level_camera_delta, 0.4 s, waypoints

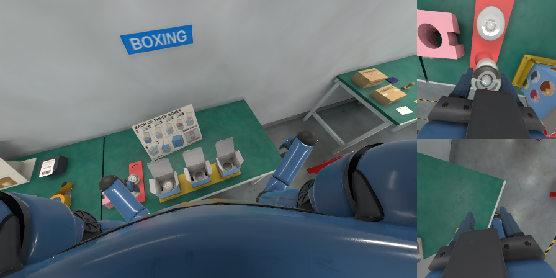R 455 733 346, 15 97 20, 73 3 -69, 60. L -457 874 142, -2 100 -1, 95 2 32, 59. Base. Camera 991, 0 87 50, 100 0 0

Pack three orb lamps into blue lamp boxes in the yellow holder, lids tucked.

R500500500 L575367531499505512494 B500500500
